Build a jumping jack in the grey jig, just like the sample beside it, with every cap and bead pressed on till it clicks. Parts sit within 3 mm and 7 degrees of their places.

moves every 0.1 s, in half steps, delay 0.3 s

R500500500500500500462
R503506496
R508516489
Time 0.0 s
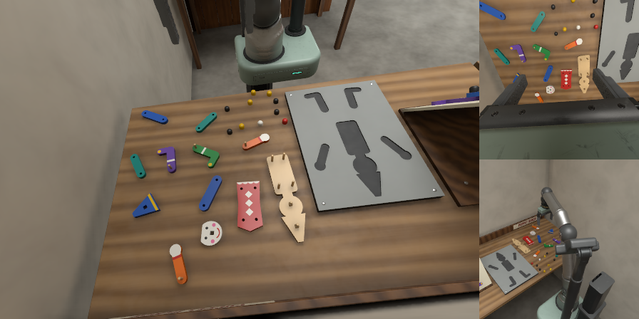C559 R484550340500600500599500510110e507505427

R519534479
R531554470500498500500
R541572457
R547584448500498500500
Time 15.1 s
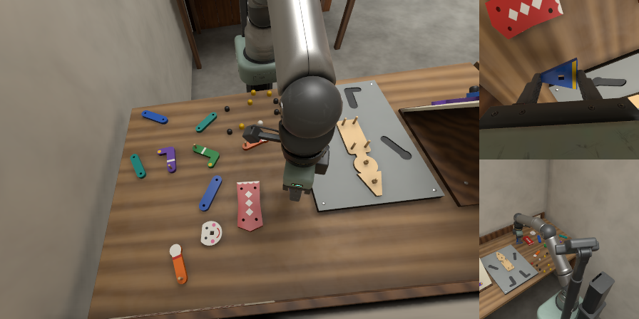C559 R521612301506600499525500597058e511529388

R609502508500476500500
R599502506498478498500
R581506504498482498500
R562508505500488500500
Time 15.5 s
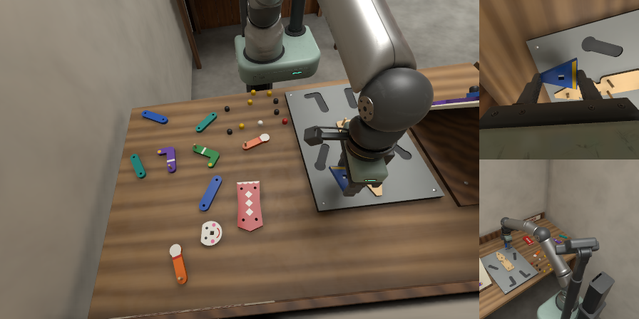C559 R550613303507600500503500600058e521531387

R536512503500494500500
R514516501500496500500
hold
hold
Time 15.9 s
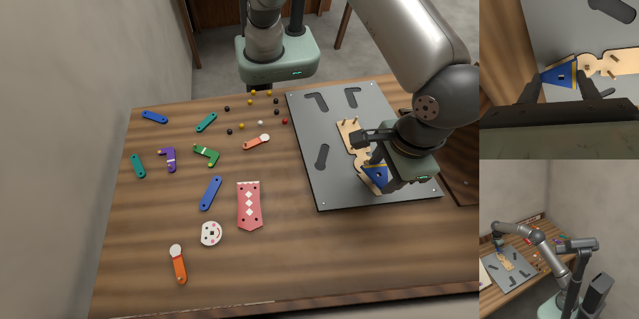C559 R567614304507600501491500600058e528535385

hold
hold
R500508500
R502516502
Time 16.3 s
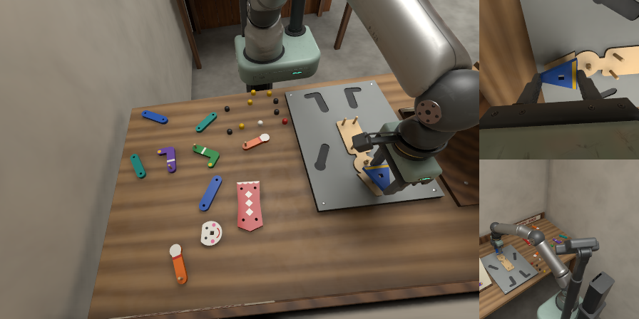C559 R567616304507600501490500600058e529536385

R502518500
R500516500
R500514500
R500514500
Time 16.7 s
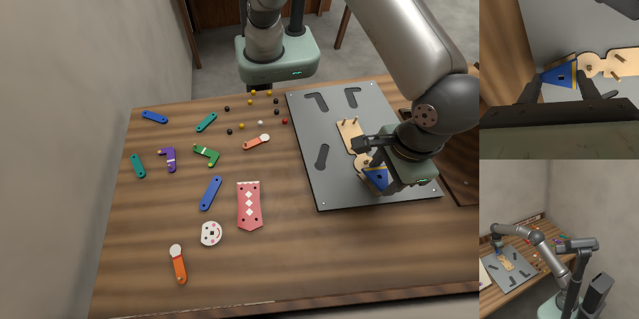C559 R568618304507600501490500600058e529536385

R500514500
R500514500
R500508500
hold
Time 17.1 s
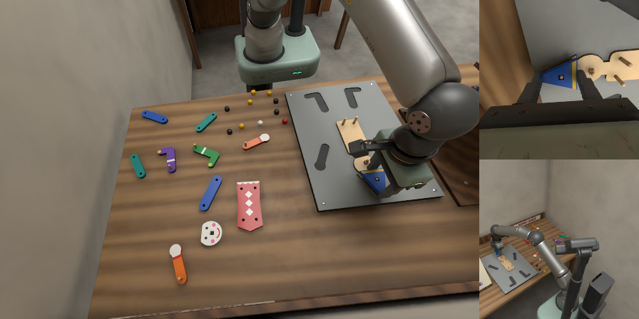C559 R568621304507600501490500600058e530537384

hold
R500502500500500500512
hold
hold
hold
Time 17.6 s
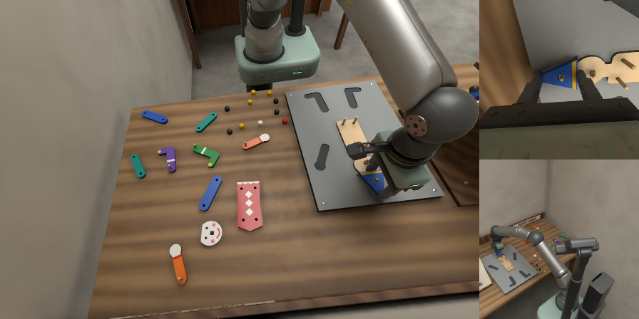C559 R568623304507600501490500600058e530538384

R500492500
R498480500
R482474496
R457472489500500502500
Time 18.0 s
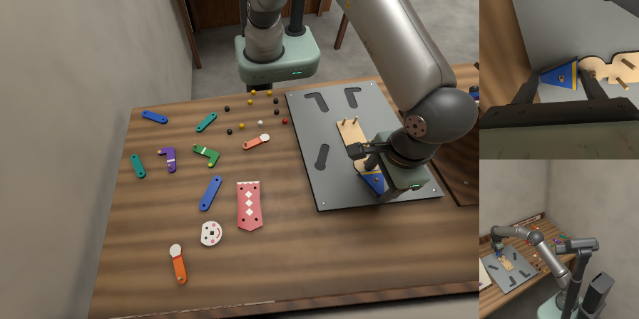C559 R568623304507600501490500600070e530538384

R429476479499500504500
R403484474501500506500
R388492471501500506500
R384496470499500506500
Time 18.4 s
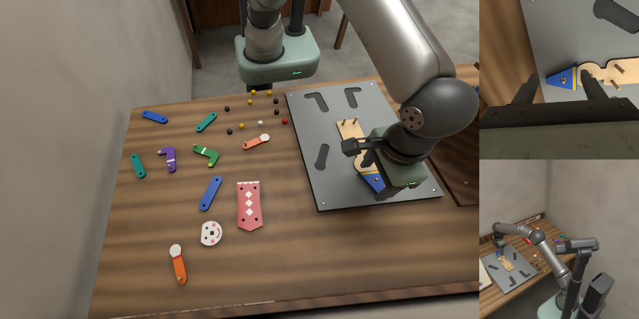C559 R561617303506600500490500600070e527536384

R382498468499500506500
R382500468499500506500
R384502470499500506500
R384500470499498506500
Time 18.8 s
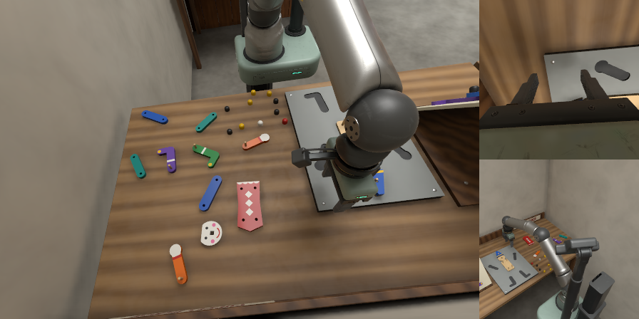C559 R540615297502600500490500600070e518536383

R384502468501498506500
R384500470500500508500
R384500470498500508500
R384500468499500506500
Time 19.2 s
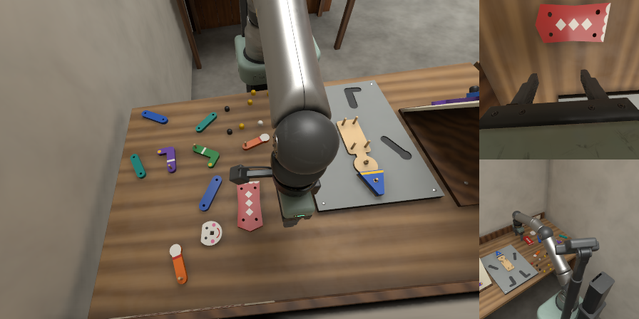C559 R510615289497600500489500599070e508541379

R392504470499500506500
R405506474499500506500
R432506484499500504500
R461512490
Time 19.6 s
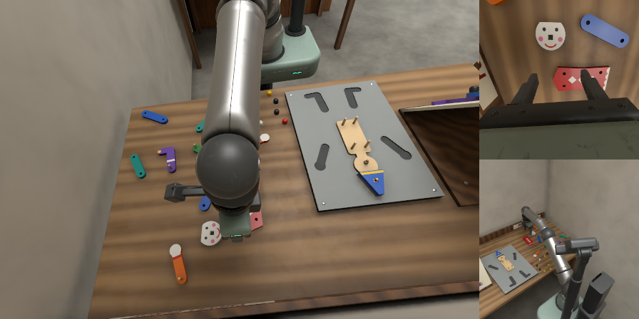C559 R487615282493600500489500599070e499552373

R483510494500500502500
hold
hold
hold
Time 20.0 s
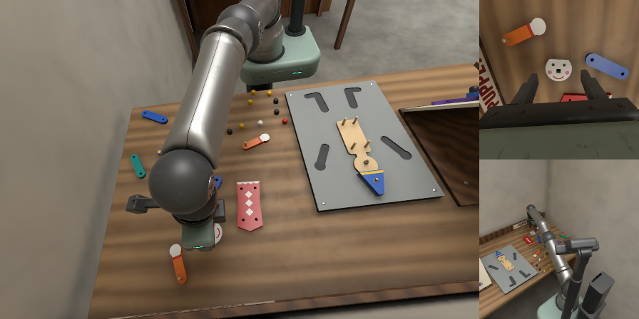C559 R471617278490600499489500599070e493566368

R500500500
R500504500
R500512500
R500524500
R500534500
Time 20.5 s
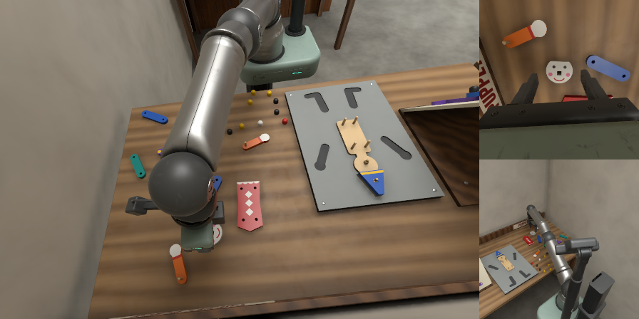C559 R471618278490599499489500599070e493567367

R502536498
R502530500
R502522500
R500514500
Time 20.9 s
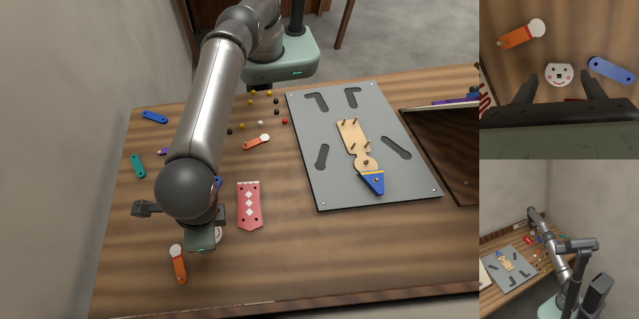C559 R471622278490599499489500599070e492566368

R500508500
R500502500
hold
hold
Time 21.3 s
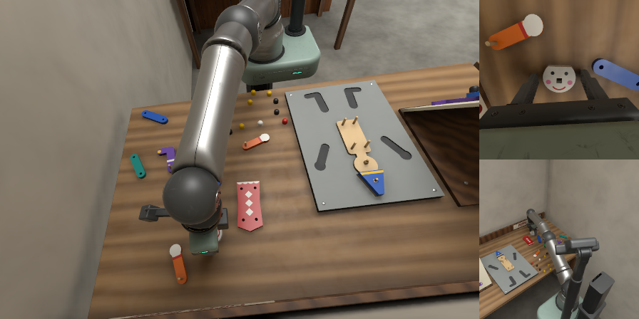C559 R471628278490599499489500599070e492566368

R500500500500500500460
R500500500500500500460
R500500500500500500460
R500500500500500500490
R500494500500500500490
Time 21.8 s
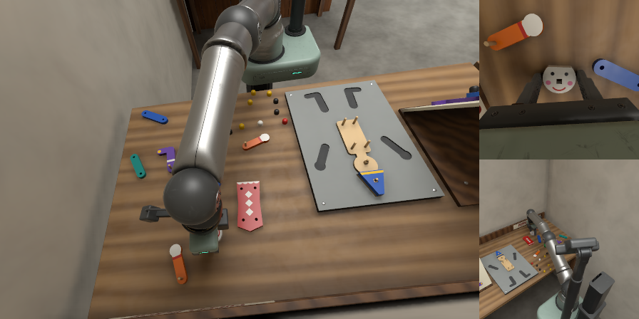C559 R471628278490599499489500599053e492566368

R500480500500500500490
R507462504500496500500
R521442508500490498500
R543438517500478498500
R574450529502462498500
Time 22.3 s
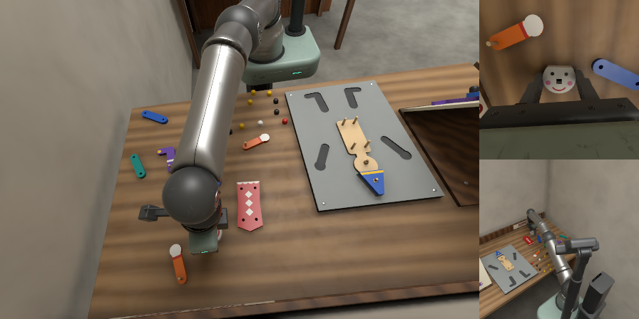C559 R471626278490599499489500599053e492566368

R596468538502452498500
R608488543502446498500e539416547
R611498545501444496500e538428545
R613500546501444496500
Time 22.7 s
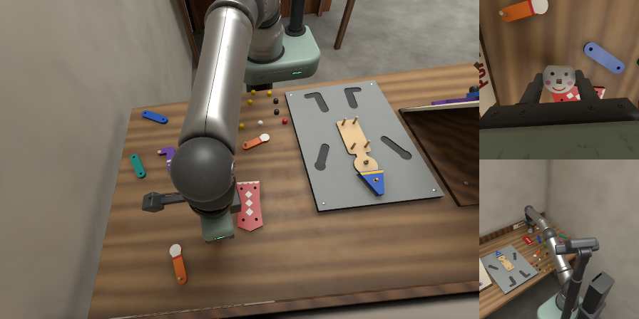C559 R481614282491600498472500596053e496552373

R612498543500444498500
R613500544500442498500
R611500545500442498500
R611500545500444500500
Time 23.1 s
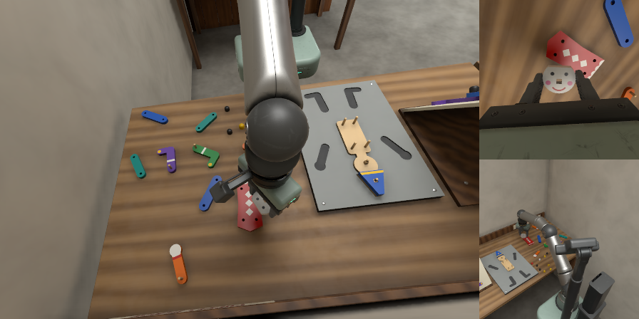C559 R505613292494600495434500575053e504535383

R612500543498444500500
R612500543498444500500
R608500543498446500500
R604500540498448500500
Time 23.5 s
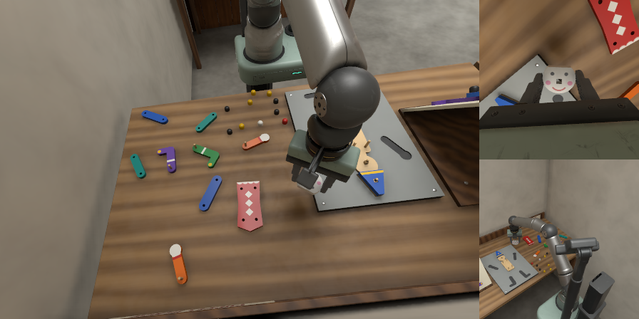C559 R531613302497600493408500540053e510528390

R587504534498456500500
R570506529498466502500
R547510520498476500500
R523514509500488500500
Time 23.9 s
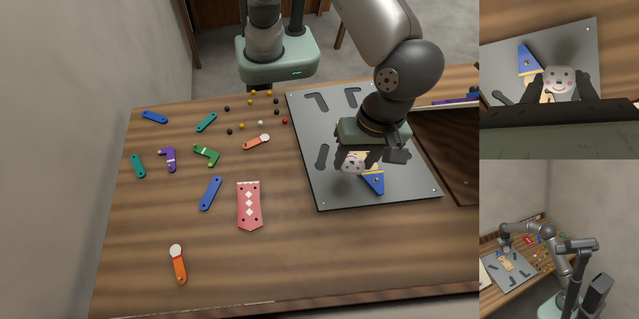C559 R555613312501600491400500498053e516525393

R506512501500496500500
R502506500
hold
hold
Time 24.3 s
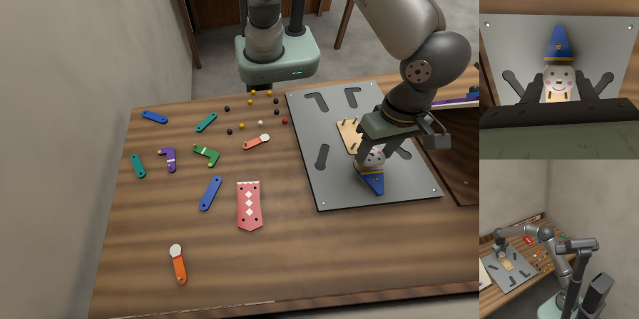C559 R566615316502599490402500479053e519525394

R500508500
R500514500
R500516500
R500516502
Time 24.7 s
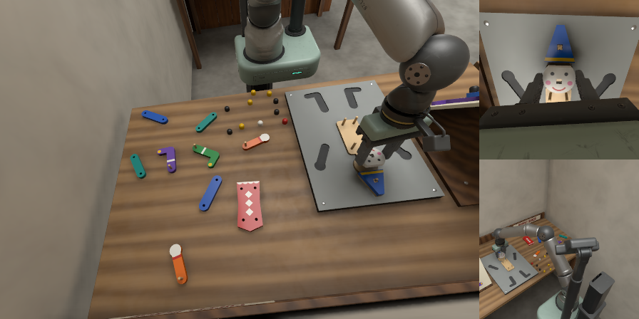C559 R566616316502599490402500478053e519525393

R500516500
R500514500
R500514500
R500514500
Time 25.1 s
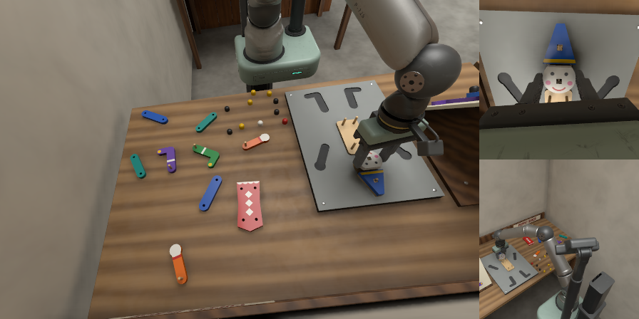C559 R566620316502599490402500478053e519526392

hold
R500502500
hold
hold
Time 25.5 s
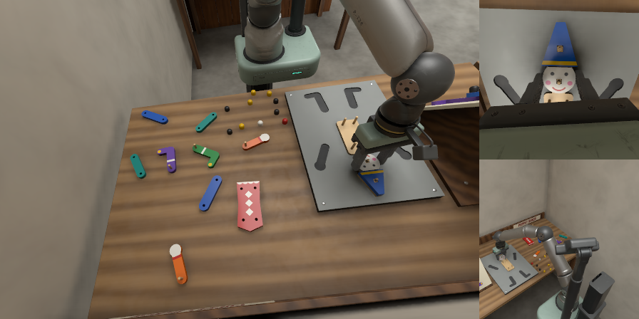C559 R566623316502599490402500478053e519527391

R500502500500500500511
hold
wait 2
R500492500
R500478500
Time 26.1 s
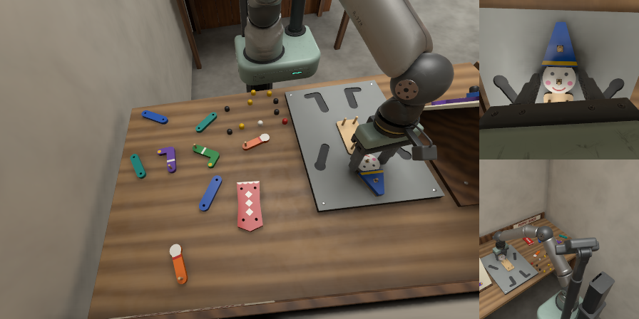C559 R566623316502599490402500479064e519527391

R487468493498510498500
R465466483497526495500
R439474471498546491500
R414488460496564489500
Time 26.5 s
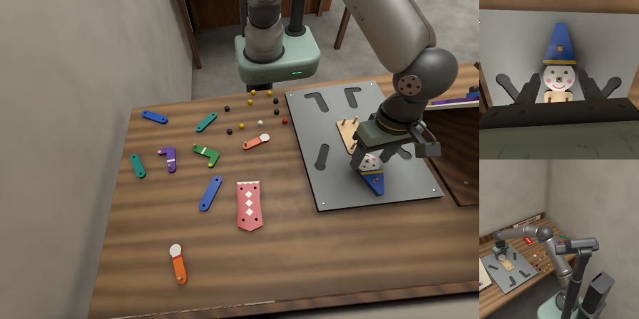C559 R566621316502599490402500478064e519526392

R401496453495574485500
R396498450493580482500
R394500448493580482500
R394500448496580481500
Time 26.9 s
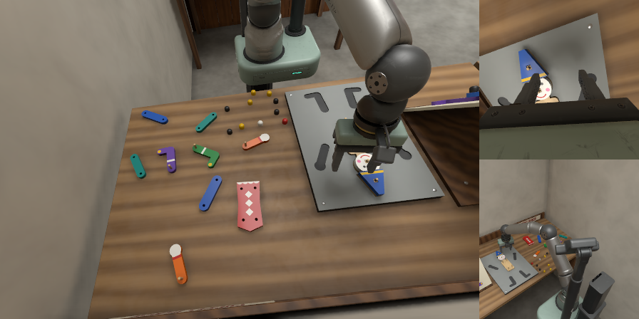C559 R550615309504599485402507519064e514524394

R394500450497578477500
R394500450497578477500
R394500450497578477500e473520482
R396500450499578475500e474524478
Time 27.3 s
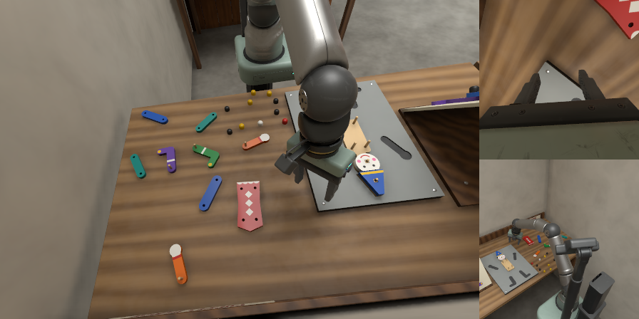C559 R527615297508597478434522572064e507525393

R394498450500576471500e466530475
R394500448498576471500
R394500448500576471500
R396498450501574467500
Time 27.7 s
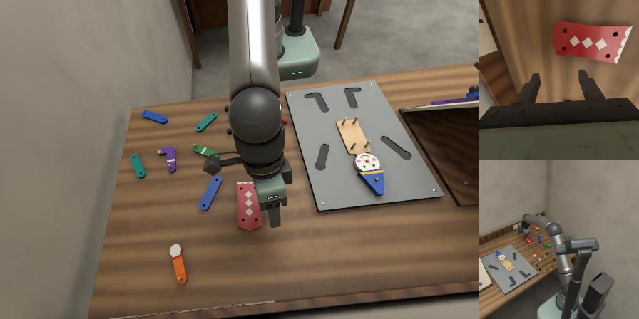C559 R503615286511595471492530595064e500529389

R394500450501574465500
R396500450503574466500
R404500452503568468500
R411500457502560470500
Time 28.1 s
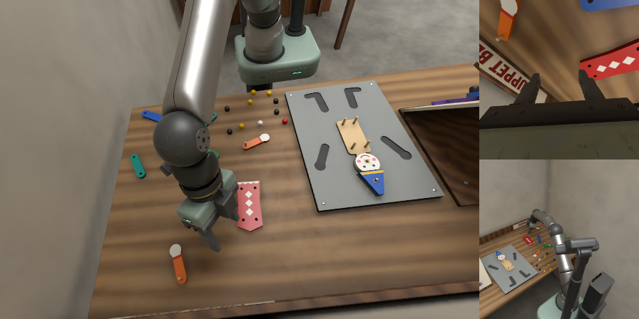C559 R479615274515592464553524582064e491539382

R433502468501546476500
R459508479501528486500
R484506490499512494500
R495504495498504498500
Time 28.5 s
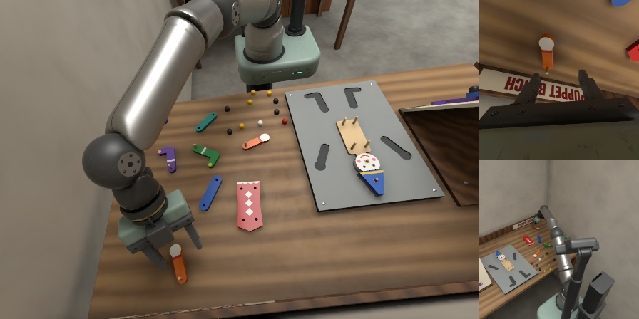C559 R459615264518589458589504546064e481557374

hold
hold
R500500500
R500504500500500500472
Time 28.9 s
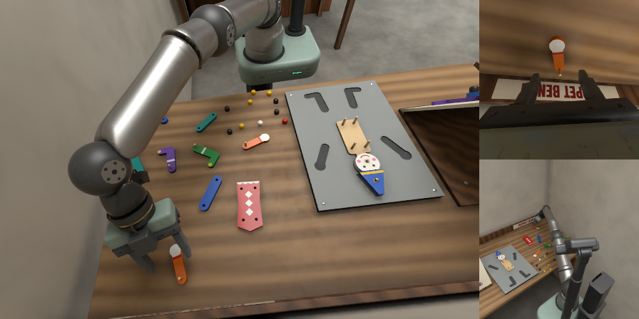C559 R455616262518588457593500538064e477566372

R500512500
R500524500
R500534500
R500536500
R500532500
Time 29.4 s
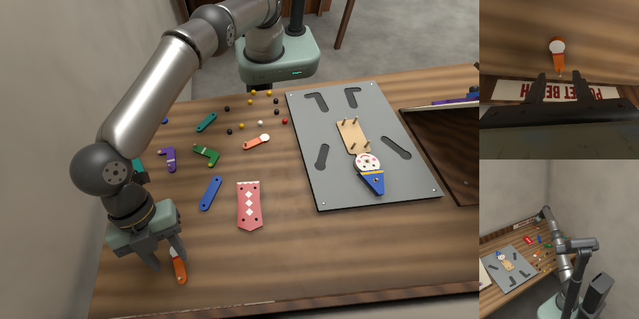C559 R455617262518588457593500538035e477566372

R500522500
R500514500
R500506498
hold
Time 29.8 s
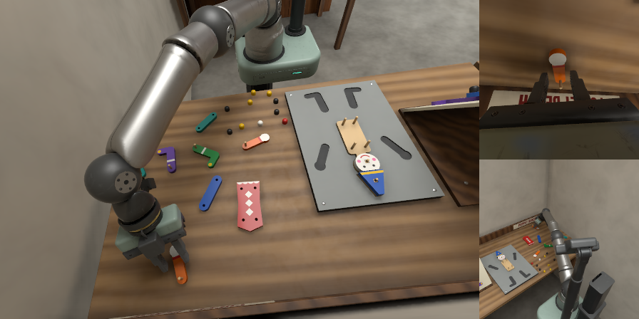C559 R455624262518588456593500538036e477567372

R502502500
hold
R500500500
R498498500500500500464
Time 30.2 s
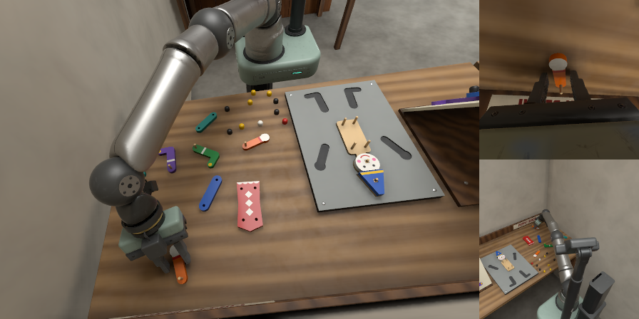C559 R455626262518588456593500538036e477568372

hold
R500500500
hold
R502494500
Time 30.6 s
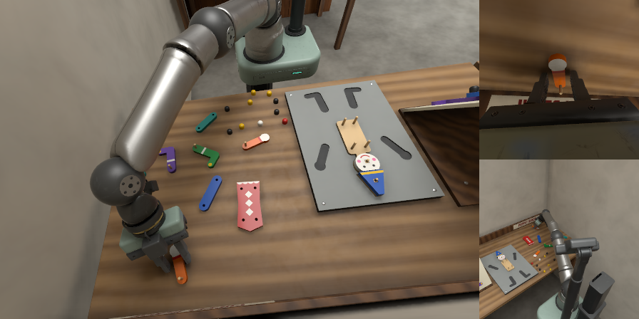C559 R455626262518588457593500538034e477567372

R502482500
R514466511501490504500
R536454526506474511500
R563456544510456518500
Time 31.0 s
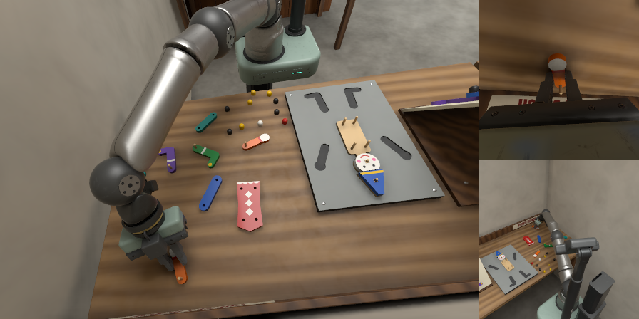C559 R455626262518588457593500538019e477567372

R582474560514438523500
R594486568516428522500
R598494569516426520500
R598500569515424515500
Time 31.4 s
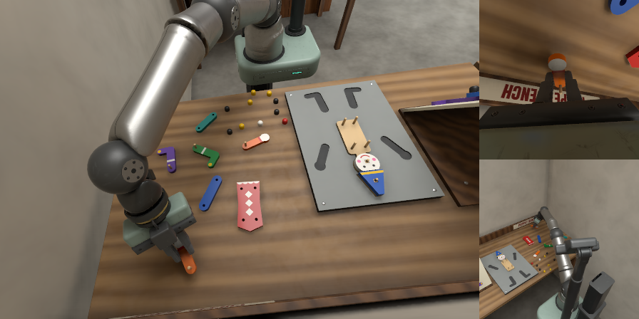C559 R461618266518590461586504550019e482557374

R598500571516424511500
R596502571515424505500
R598500569516422501500
R596500569515422497500
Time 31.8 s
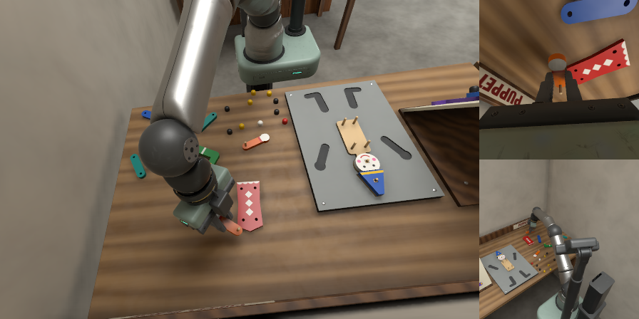C559 R484616283519597484539507592019e491543379

R598500569516422493500
R596498569515424489500
R596500569515424485500
R592500568516428483500e527500497
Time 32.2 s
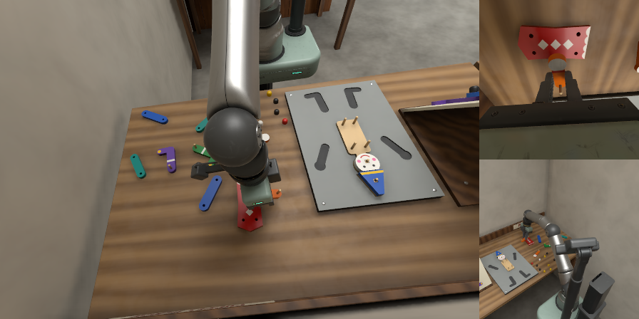C559 R506616299519598507480497598019e498537383

R589504563514434480500e527502495
R579508555513442478500
R561512543510454480500
R541516529507470485500
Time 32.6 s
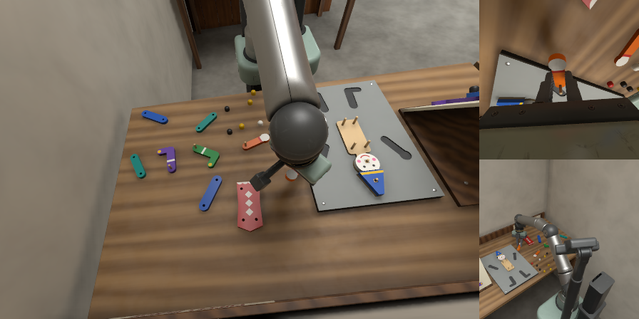C559 R527616314518594529429492570019e503535383

R520518514504486493500
R505514503500496498500
R502508500
R500502500
